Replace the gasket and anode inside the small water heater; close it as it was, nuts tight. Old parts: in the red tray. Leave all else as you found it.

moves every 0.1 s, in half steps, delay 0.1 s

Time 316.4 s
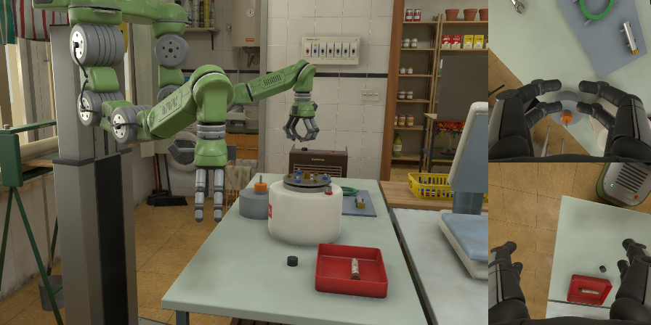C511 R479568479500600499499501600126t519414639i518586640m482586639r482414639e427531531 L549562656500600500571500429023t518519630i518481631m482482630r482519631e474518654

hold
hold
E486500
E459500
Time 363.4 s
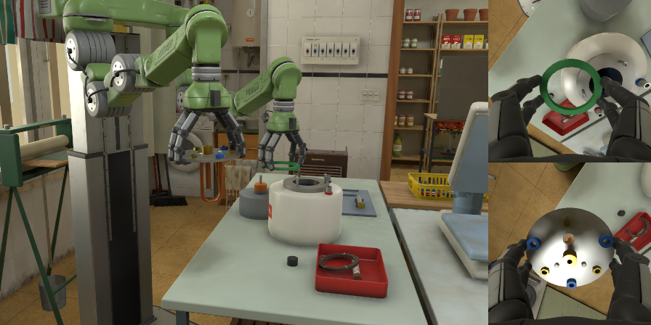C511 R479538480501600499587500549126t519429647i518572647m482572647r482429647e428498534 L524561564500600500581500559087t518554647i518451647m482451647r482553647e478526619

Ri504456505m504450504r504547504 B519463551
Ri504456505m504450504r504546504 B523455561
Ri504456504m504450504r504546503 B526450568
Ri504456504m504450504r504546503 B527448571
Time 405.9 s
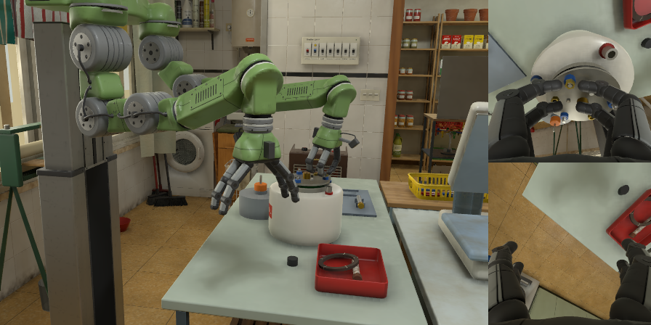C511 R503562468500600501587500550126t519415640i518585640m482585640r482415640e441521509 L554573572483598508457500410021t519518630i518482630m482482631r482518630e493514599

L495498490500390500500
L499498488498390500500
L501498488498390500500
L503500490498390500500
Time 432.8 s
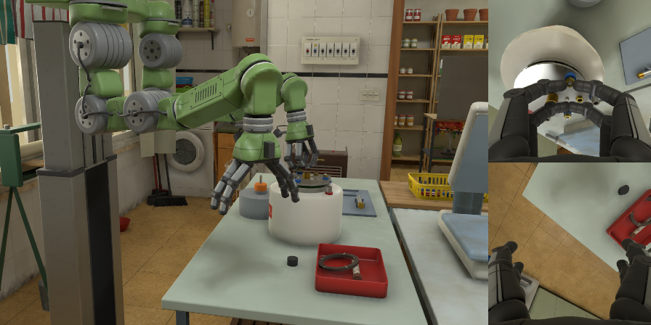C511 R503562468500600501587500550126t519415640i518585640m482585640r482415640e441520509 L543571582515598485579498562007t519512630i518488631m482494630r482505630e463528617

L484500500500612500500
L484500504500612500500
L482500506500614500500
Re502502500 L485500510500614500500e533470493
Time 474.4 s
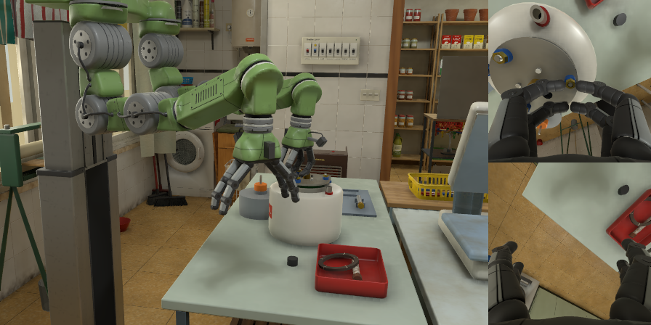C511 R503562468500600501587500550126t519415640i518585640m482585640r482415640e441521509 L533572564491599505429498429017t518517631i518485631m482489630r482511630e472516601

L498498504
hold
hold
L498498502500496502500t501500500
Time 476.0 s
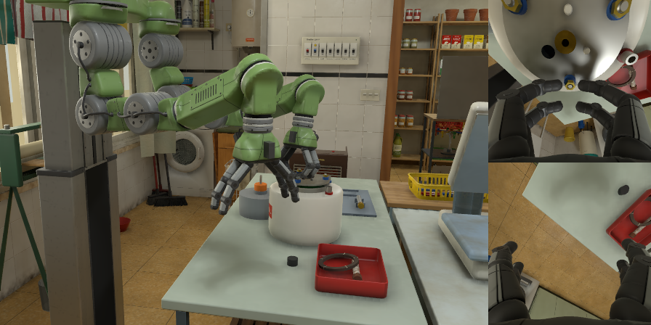C511 R503562468500600501587500550126t519415640i518585640m482585640r482415640e441521509 L534572557490598484587501451021t519518631i518482631m482482631r482518631e474534603

L512498501500388500500
L512498503500390500500
L511498505500390500500
L513498509500390500500
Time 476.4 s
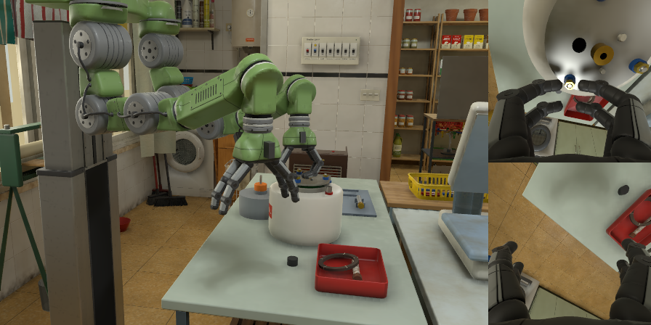C511 R503562468500600501587500550126t519415640i518585640m482585640r482415640e441521509 L537572557505598482595500530021t519518631i518482631m482482631r482518631e471541603

L511498511500390500500
L507498513500390500500
L504498516500390500500
L504498516500390500500
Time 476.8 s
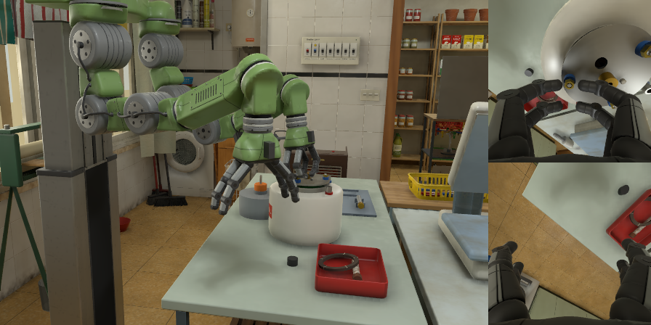C511 R503562468500600501587500550126t519415640i518585640m482585640r482415640e441521509 L540572559516598490552500585021t519518631i518482631m482482631r482518631e470543602

L500500516500390500500
L498498516502390500500
L494498517502390500500
L491498515500390500500
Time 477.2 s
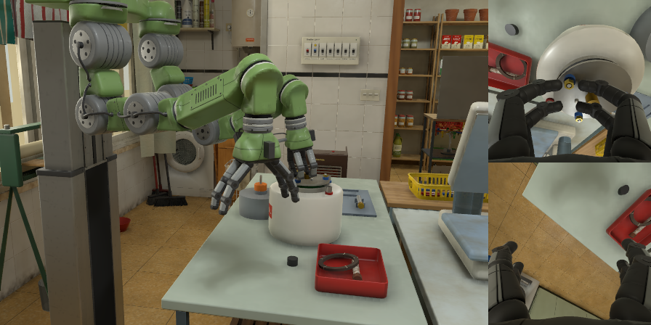C511 R503562468500600501587500550126t519415640i518585640m482585640r482415640e441521509 L540572562517598507464500593021t519518631i518482631m482482631r482518631e471542598

L489500513500390500500
L487498511500394500500
L487496509500408500500
L487498507500430500500
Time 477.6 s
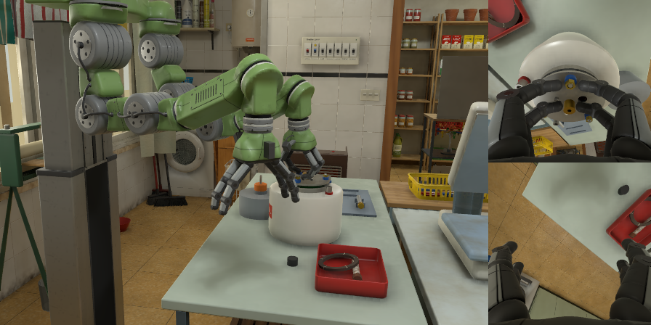C511 R503562468500600501587500550126t519415640i518585640m482585640r482415640e441521509 L538572565507598518408499540021t519518631i518482631m482482631r482518631e474535596

L490498505500460498500
Le502482502
L498498502
hold
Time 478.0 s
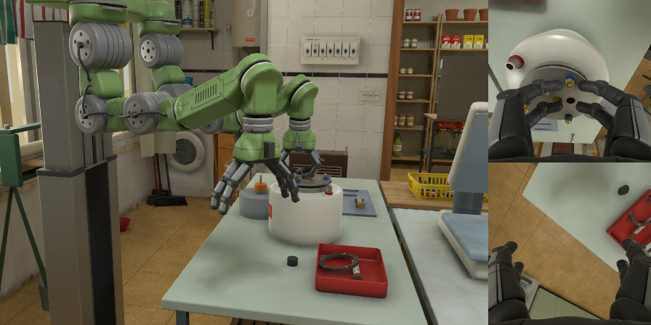C511 R503562468500600501587500550126t519415640i518585640m482585640r482415640e441521509 L536572565503598519401500516021t519518631i518482631m482482631r482518631e474533596

Lt500497500i500503500m500503500r500497500
Lt500495500i500505500m500506500r500495500
Lt500495500i500505500r500495500
Lt500496500i500505500m500506500r500495500
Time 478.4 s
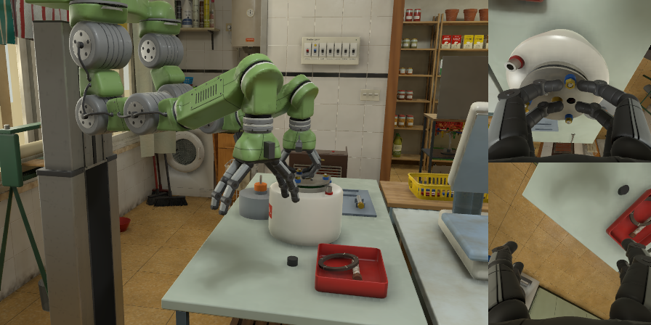C511 R503562468500600501587500550126t519415640i518585640m482585640r482415640e441521509 L537572565503598519401500516014t519515631i518485631m482486631r482515631e474533596

Lt500497500i500505500m500506500r500495500
Lt500502500i500501500m500506500r500495500
Lm500506499r500495499
Lr500495499
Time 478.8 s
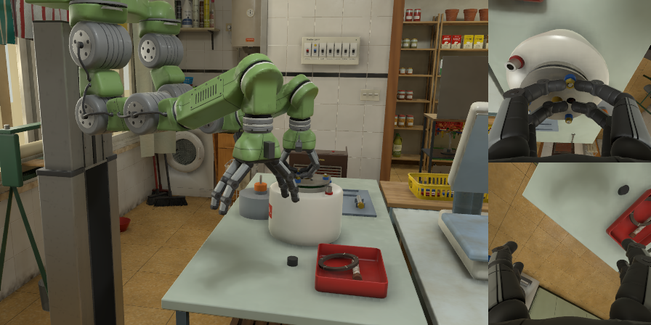C511 R503562468500600501587500550126t519415640i518585640m482585640r482415640e441521509 L537572565503598519401500516010t519513631i518488631m482492631r482510631e474533596

Lt500497499i500504498m500502498r500498499
Lt500494498i500507497m500505497r500496497
Li500508496m500505496r500495496
Lt500495498m500506497
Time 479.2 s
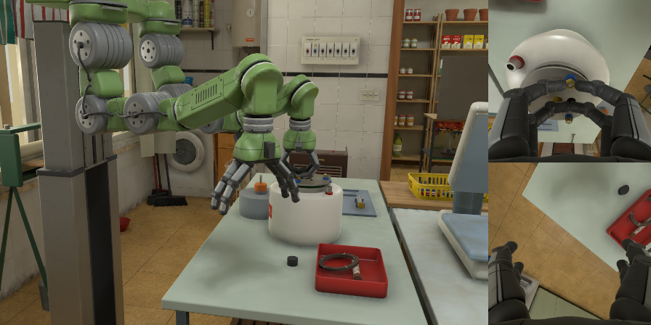C511 R503562468500600501587500550126t519415640i518585640m482585640r482415640e441521509 L537572565503598519401500516009t519513630i518488631m482494630r482507630e474533596

L498498502500504500500i500508496r500495497
L500498502500522500500
L502500502500546500500
L506500499500576500500
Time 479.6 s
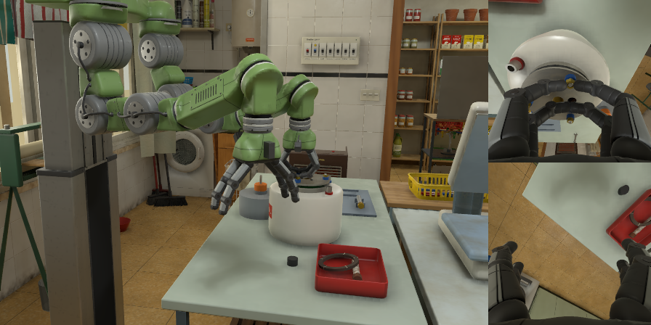C511 R503562468500600501587500550126t519415640i518585640m482585640r482415640e441521509 L537572565505598519404500527008t519512630i518488631m482495630r482507629e473534596

L508500495500598500500
L507500493500608500500
L505500491500610500500
L503500490500612500500
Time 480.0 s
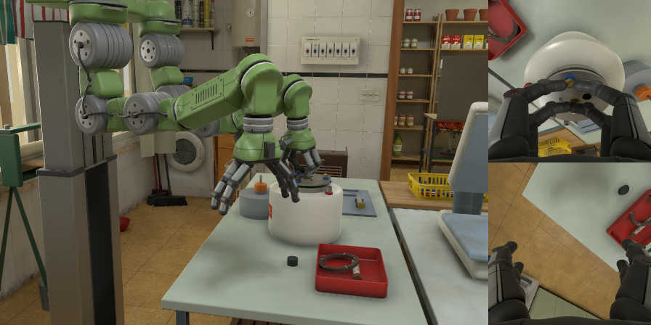C511 R503562468500600501587500550126t519415640i518585640m482585640r482415640e441521509 L540572563516598511444500583008t519512630i518488631m482495630r482507629e470537599

L501500488500612500500
L497500488500610500500
L495500488498612500500
L493502491498612500500
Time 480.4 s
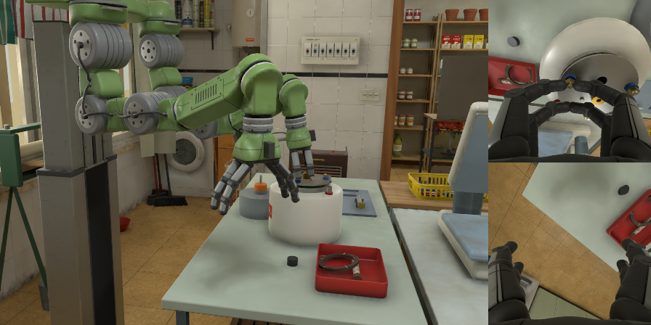C511 R503562468500600501587500550126t519415640i518585640m482585640r482415640e441521509 L540572560518598496523500597008t519512630i518488631m482495630r482507629e468538602

L489502491500612500500
L487500493500610500500
L485502495498610500500
L486500499498610500500
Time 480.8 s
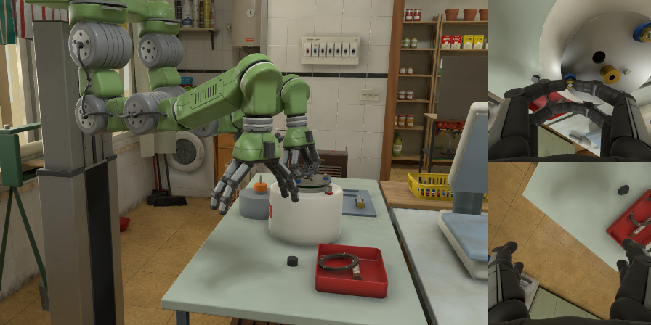C511 R503562468500600501587500550126t519415640i518585640m482585640r482415640e441521509 L538572557509598484587500550008t519512630i518489631m482495630r482507629e470536604

L484500502500610500500
L484502506500610500500
L485500508498610500500
L485500510498610500500
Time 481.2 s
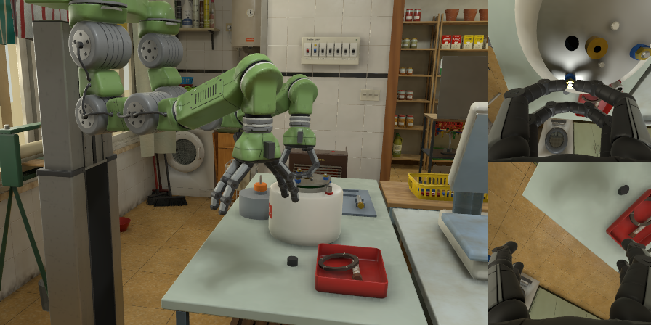C511 R503562468500600501587500550126t519415640i518585640m482585640r482415640e441521509 L534572556494598482596501471008t519512630i518489631m482495630r482507629e473529604

L487502513500610500500
L489502515500612500500
L492502517500612500500
L494500517498610500500
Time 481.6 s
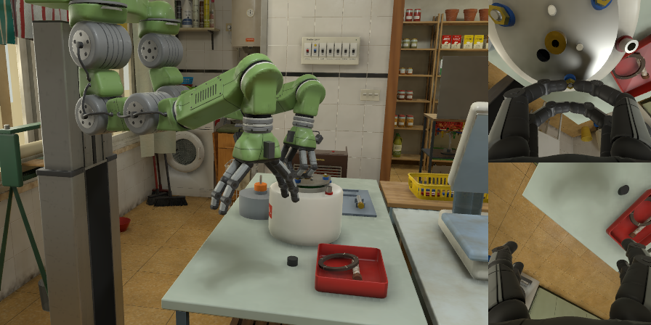C511 R503562468500600501587500550126t519415640i518585640m482585640r482415640e441521509 L532572559483598492545500411008t519512630i518489631m482495630r482507629e476519601

L498500518498610500500e511470485
L500500518500610500500e508486483
L502500516500608500500e502494484
L503502514500592500500e501498488
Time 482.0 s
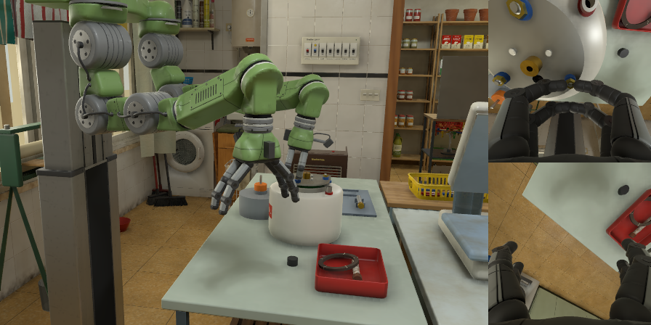C511 R503562468500600501587500550126t519415640i518585640m482585640r482415640e441521509 L531572562481598504475500403008t519512630i518489631m482495630r482507629e477515599

L503502510500572500500e499498492
L501500508500540500500
L498500504500514500500
hold
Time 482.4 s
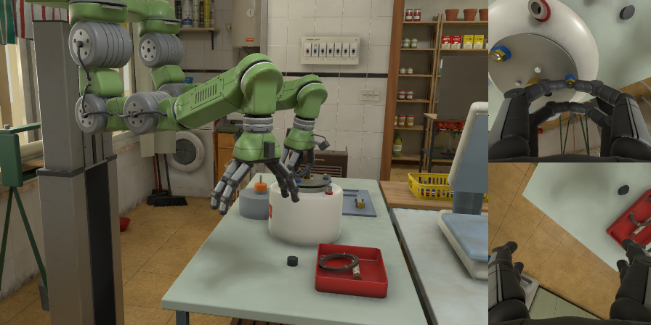C511 R503562468500600501587500550126t519415640i518585640m482585640r482415640e441521509 L533572564486598513430500429008t519512630i518489631m482495630r482507629e476514598

hold
Lt500498499i500504498m500503498r500497499
Lt500500499i500501500m500501500r500499500
Lt500501500i500499500m500499500r500501500
Lt500502500i500498500m500498500r500502500
Lt500503500i500497500m500498499r500502499
L498500502t500504500i500497500m500497499r500503499
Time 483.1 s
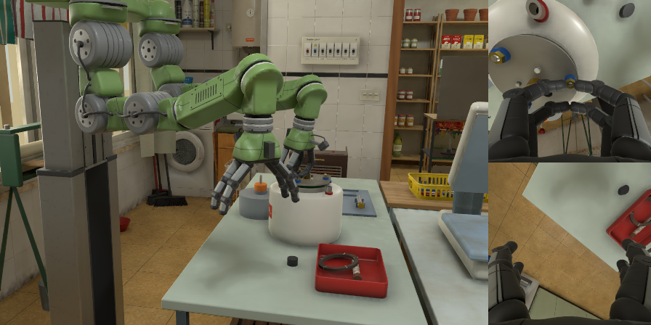C511 R503562468500600501587500550126t519415640i518585640m482585640r482415640e441521509 L533573564486598513429500429011t519514630i518487631m482493630r482509630e476514598

Lt500506500i500493500m500490500r500508500
Lt500503501i500495500m500490501r500508501
Li500497500r500507501
hold
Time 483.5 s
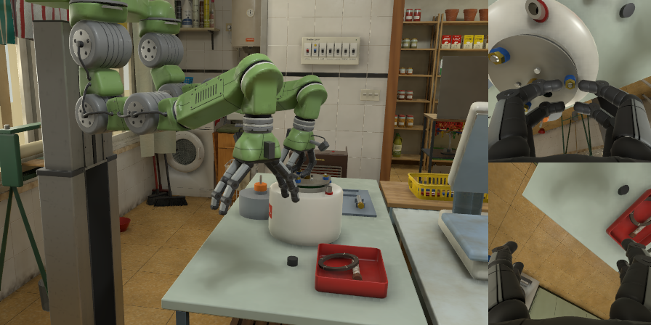C511 R503562468500600501587500550126t519415640i518585640m482585640r482415640e441521509 L533573564486598513430500429021t519519631i518482631m482484630r482516630e476515597

hold
hold
L496498502500488500500
L494498499500466500500
L494498497500440500500
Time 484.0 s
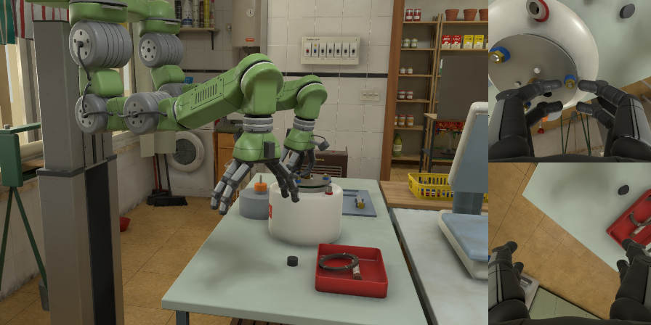C511 R503562468500600501587500550126t519415640i518585640m482585640r482415640e441521509 L532573564485598512434500425021t519519631i518482631m482482631r482518630e476515598

L493500493500412500500
L495500488500396500500e507526511
Re504500498 L497498488500390500500e501528512
L499498488500390500500
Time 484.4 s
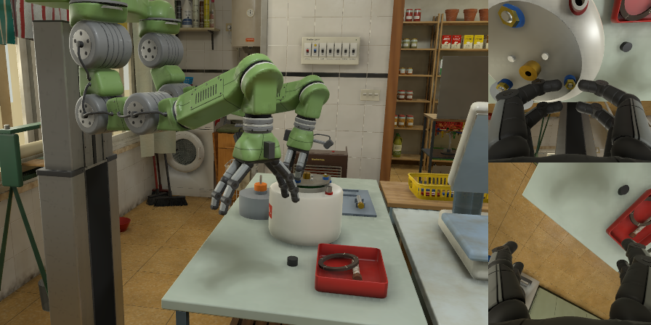C511 R503562468500600501587500550126t519415640i518585640m482585640r482415640e441521509 L531573561481598501494500400021t519519631i518482631m482482631r482518630e477520600

L501498488500390500500
L503498490500390500500
L507498493500390500500
L510500495498390500500
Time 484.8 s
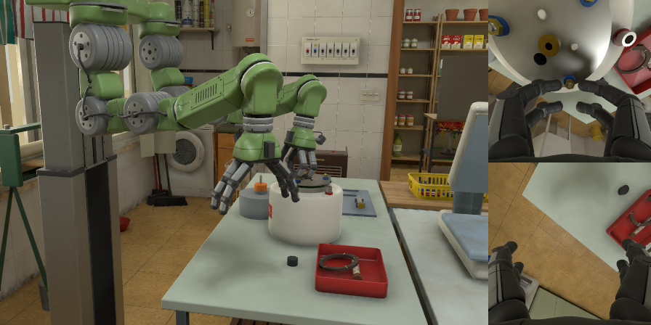C511 R503562468500600501587500550126t519415640i518585640m482585640r482415640e441521509 L533573558486598487569500427021t519519631i518482631m482482631r482518630e475531602

L512500497500390500500
L512500499500390500500
L512498501500390500500
L512498503500390500500
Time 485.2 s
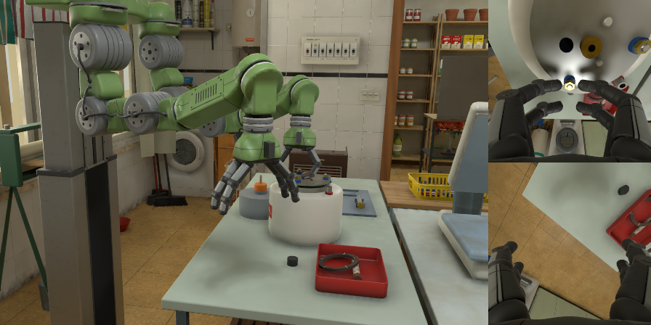C511 R503562468500600501587500550126t519415640i518585640m482585640r482415640e441521509 L536573557500598481600500500021t519519631i518482631m482482631r482518630e472540604

L513498507500388500500
L511498511500388500500
L509498511500390500500
L507498513500390500500
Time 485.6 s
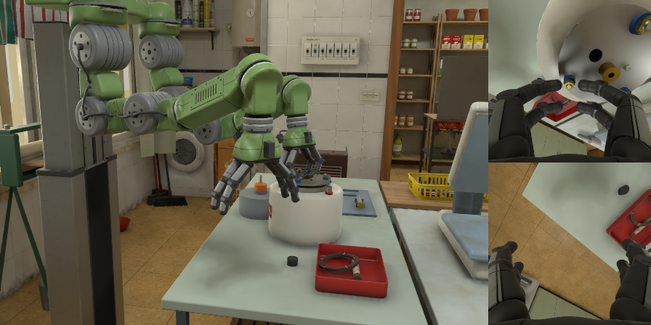C511 R503562468500600501587500550126t519415640i518585640m482585640r482415640e441521509 L539573558514598487568500573021t519519631i518482631m482482631r482518630e470544602

L504498516500390500500
L500500516500390500500
L498498516500390500500
L496500517500390500500
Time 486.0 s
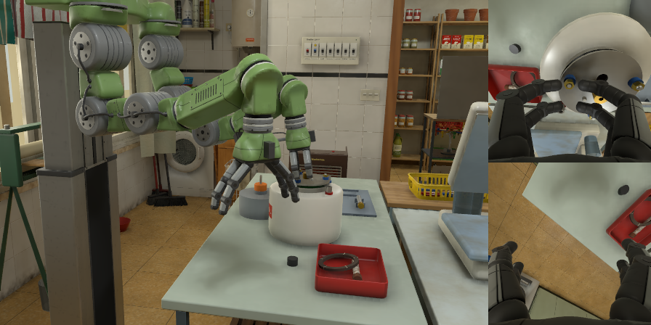C511 R503562468500600501587500550126t519415640i518585640m482585640r482415640e441521509 L540573561519598501494500600021t519519631i518482631m482482631r482518630e471544599

L493498515500390500500
L489498515500390500500
L487496513500390500500
L487498511500400500500
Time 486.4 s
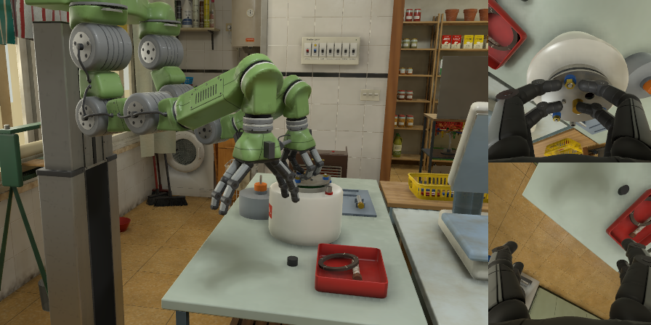C511 R503562468500600501587500550126t519415640i518585640m482585640r482415640e441521509 L539573564512598515423500564021t519519631i518482631m482482631r482518630e473539596

L487498509500418500500
Re504502498 L490498505500446500500e504462500
L494498503500474500500
hold
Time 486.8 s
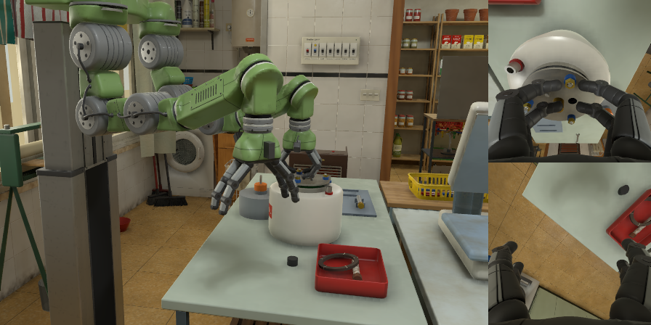C511 R503562468500600501587500550126t519415640i518585640m482585640r482415640e441521509 L537573565503598519402499519021t519519631i518482631m482482631r482518630e474533596

hold
hold
hold
Lt500496499i500503500m500503500r500498500
Lt500493499i500505500m500505500r500495500
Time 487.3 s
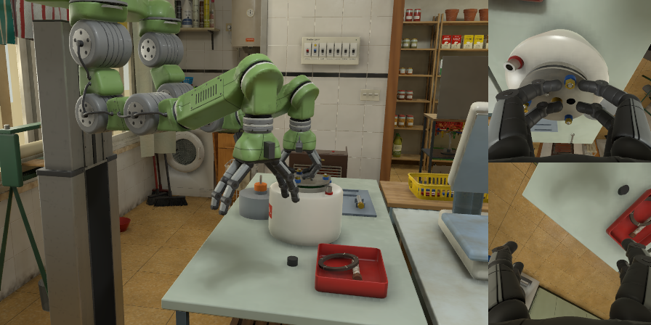C511 R503562468500600501587500550126t519415640i518585640m482585640r482415640e441521509 L537573565503598519401500516021t519518631i518482631m482482631r482518630e474532596

Li500505500m500505500
Li500505500m500505500r500495500
Lt500502500i500505500m500505500r500495500
Li500502500m500505500r500495500
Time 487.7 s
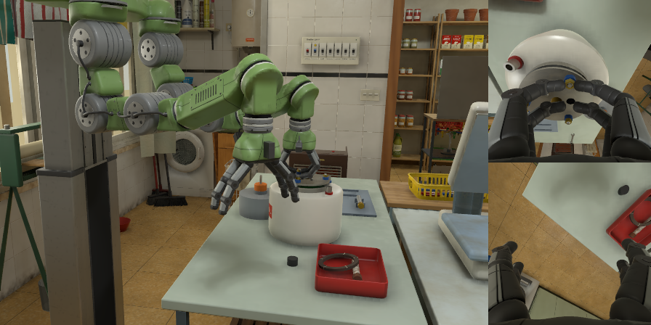C511 R503562468500600501587500550126t519415640i518585640m482585640r482415640e441521509 L536573565503598519401500516010t519513630i518487631m482489631r482512630e474532596

Li500500499m500505500r500495500
Lm500505500r500495500
Li500499500m500504500r500495500
Lt500498500i500503499m500502499r500499499
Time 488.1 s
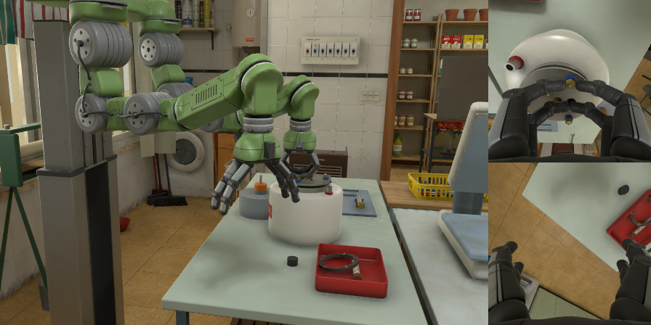C511 R503562468500600501587500550126t519415640i518585640m482585640r482415640e441521509 L537573565503598519401500516012t519515630i518487631m482493631r482507631e474532596

Lt500495498i500507497m500505496r500496496
Lt500494498i500508497m500506496r500495496
Li500508497m500506496r500494497
hold
L498500504500504500500
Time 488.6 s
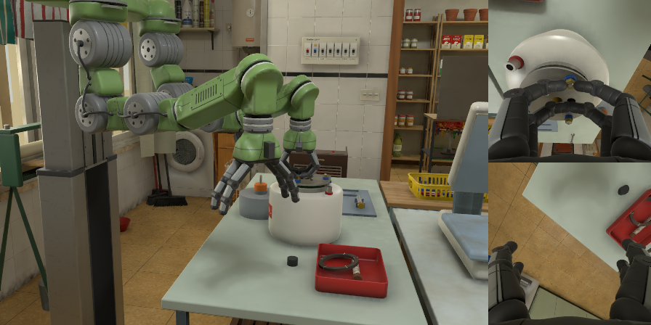C511 R503562468500600501587500550126t519415640i518585640m482585640r482415640e441521509 L537573565503598519401500516008t519513630i518488631m482495630r482507629e474532596

L500500504500522500500
L502500502500546500500
L506500499500576500500
L508500495500600500500
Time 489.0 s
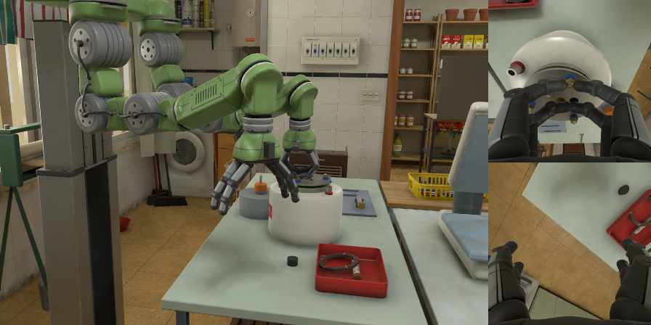C511 R503562468500600501587500550126t519415640i518585640m482585640r482415640e441521509 L537573565506598518405500532008t519512630i518488631m482495630r482506630e473533597

L507500493500608500500
L505500491500610498500
L503500490500612498500
L501500490500612500500
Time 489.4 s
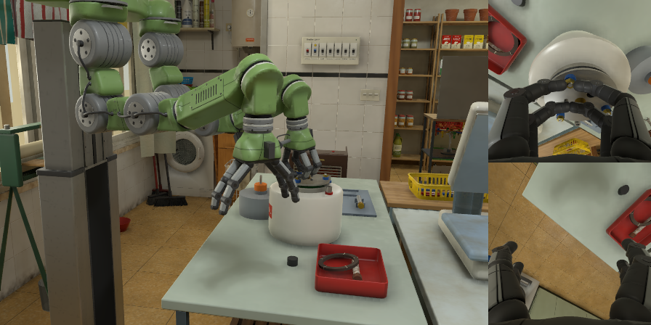C511 R503562468500600501587500550126t519415640i518585640m482585640r482415640e441521509 L540572562518598507462500593008t519512630i518488631m482495630r482506630e469537600

L497500488500612500500
L495500488498612500500
L491500491498610500500
L489500493500610500500
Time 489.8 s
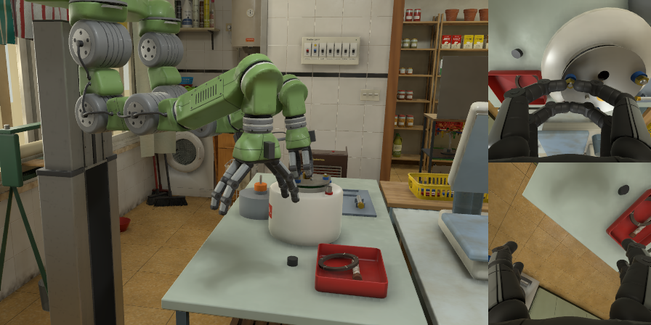C511 R503562468500600501587500550126t519415640i518585640m482585640r482415640e441521509 L540572559518598494533500594008t519512630i518489631m482495630r482506630e468537603

L487500493500612500500
L485500495500612500500
L484500500498612500500
L484500502498610500500
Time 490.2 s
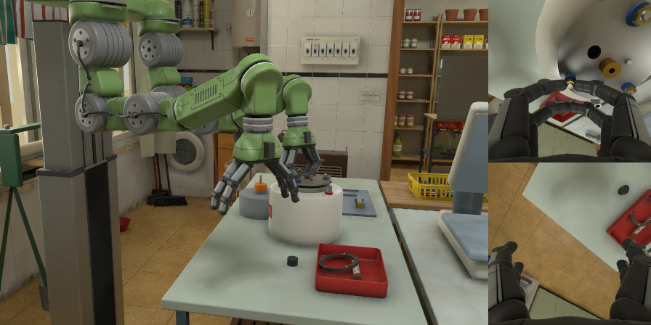C511 R503562468500600501587500550126t519415640i518585640m482585640r482415640e441521509 L537572556505598483595500531008t519512630i518489631m482495630r482506630e470533605

L484500506498610500500
L485500508500610500500
L487500509500610498500i500508495
L487500511498610500500
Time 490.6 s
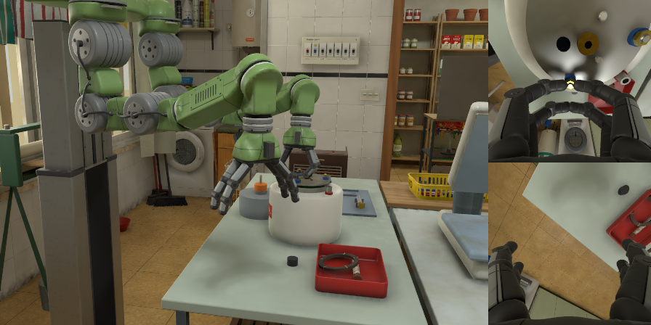C511 R503562468500600501587500550126t519415640i518585640m482585640r482415640e441521509 L534572557491598484588501452008t519512630i518489631m482495630r482506630e473526603

L489500515500610500500
L492500517500610500500
L494500517500612500500
L496500519500612500500e510478483
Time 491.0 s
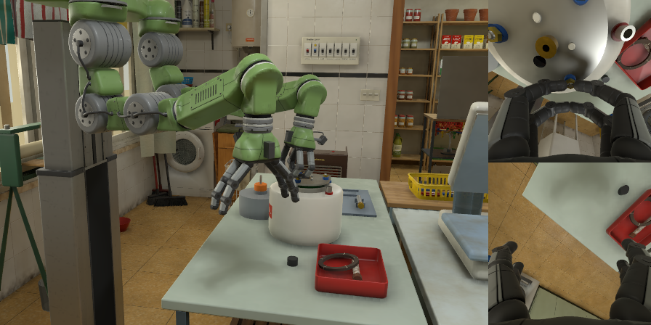C511 R503562468500600501587500550126t519415640i518585640m482585640r482415640e441521509 L531573560481598495526500403008t519512630i518489631m482495630r482506630e476516601

L500500518498610500500e508496483
L502500516498606500500e503496486
L503500514500592500500e501496488
L503500510500572500500
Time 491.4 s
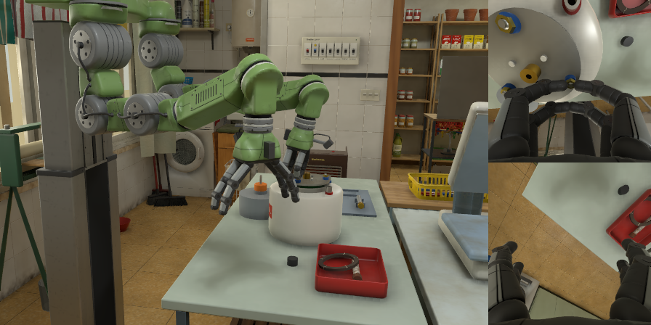C511 R503562468500600501587500550126t519415640i518585640m482585640r482415640e441521509 L532573563483598509450500414008t519513630i518489630m482495630r482506630e476515598

L501500506500542500500
hold
hold
Lt500497499i500506497m500504498r500496498
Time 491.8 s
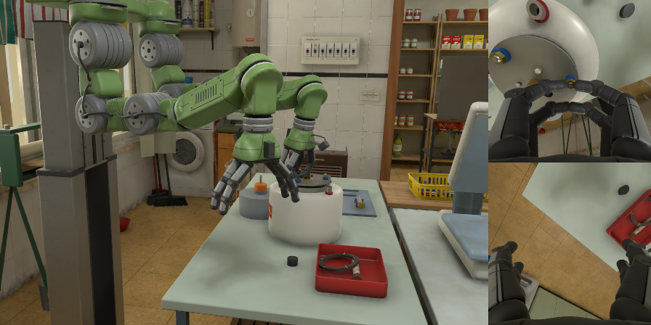C511 R503562468500600501587500550126t519415640i518585640m482585640r482415640e441521509 L533573564486598513429500429008t519513630i518489630m482495630r482506630e476514598

Lt500499499i500502499m500501499r500499499
Lt500501500i500499500m500499500r500501500
Lt500502500m500499500r500501500
Lt500503500i500498500m500498500r500502500
Lt500503500i500497500m500498500r500502500
Lt500505500i500493500m500493500r500507500
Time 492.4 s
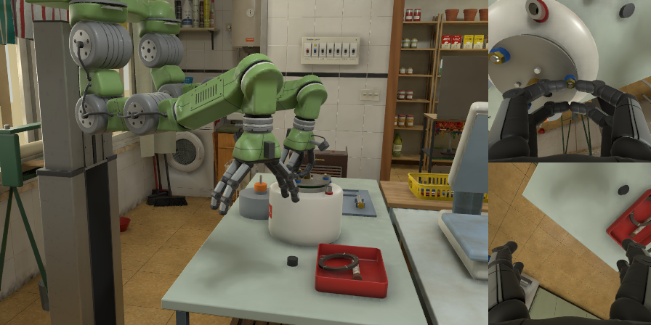C511 R503562468500600501587500550126t519415640i518585640m482585640r482415640e441521509 L533573564486598513430500429011t519515630i518488630m482492630r482508630e476514597

L498498504i500493500m500490500r500509500
Lt500502500i500496500
hold
L496498502500496500500
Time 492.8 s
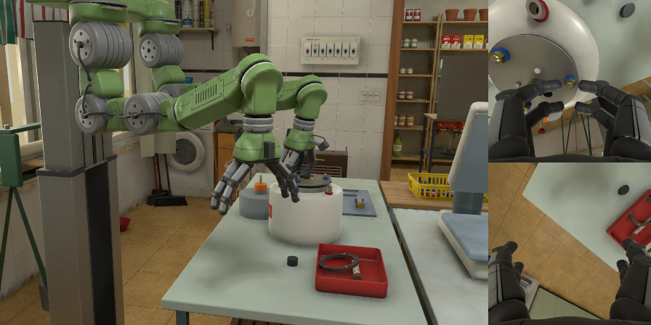C511 R503562468500600501587500550126t519415640i518585640m482585640r482415640e441521509 L533573564486598513430500429021t519519630i518481630m482483630r482517630e476514598

L496498500500476500500
L494498497500452500500
L493498493500422500500
L493500491500398500500
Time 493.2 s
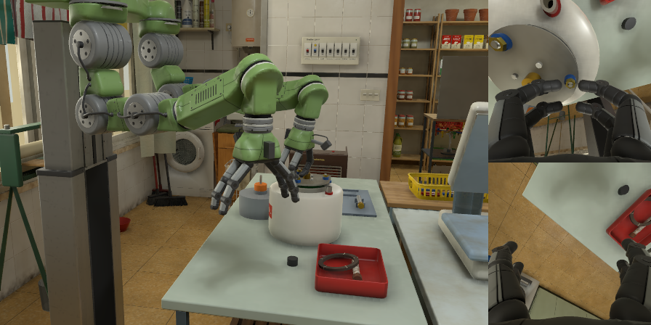C511 R503562468500600501587500550126t519415640i518585640m482585640r482415640e441521509 L532573563482598508458500409021t519519630i518481630m482482630r482517630e477516598

L495500488500388500500e503530514
L499498488500386500500
L503496488500384500500
L503498490500384500500
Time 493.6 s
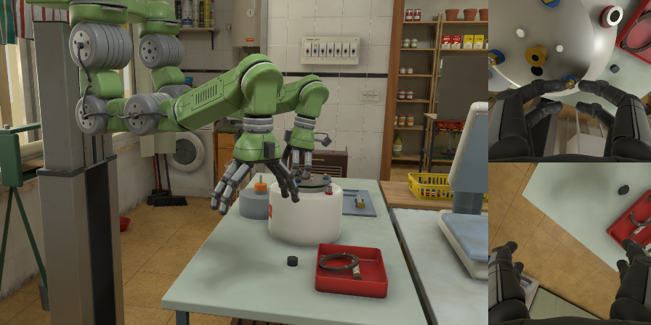C511 R503562468500600501587500550126t519415640i518585640m482585640r482415640e441522509 L532572559482598493539500408021t519519630i518481630m482482630r482517630e476524601

L507500491500386500500
L509500493500386500500
L512498495500386500500
L512498497500384500500
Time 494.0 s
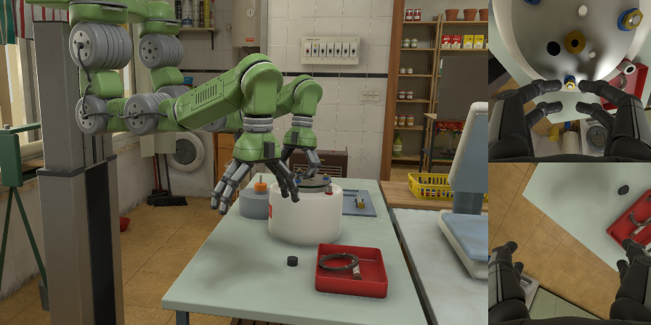C511 R503562468500600501587500550126t519415640i518585640m482585640r482415640e441522509 L534573557492598483591500458021t519519630i518481630m482482630r482517630e475533603

L512498501500384500500
L513500505500384500500
L513500509500386500500
L511498511500386500500
